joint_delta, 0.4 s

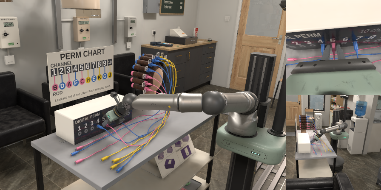R joints -3 75 -77 85 -119 -35 18, 517 -520 863, 1 -71 -71, -100 -1 0, 22. Torso joints 438. Base. Camera 1343 374 1429, -74 -59 -32, -64 77 4

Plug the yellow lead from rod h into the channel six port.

R453463489551495504469500 B500500500
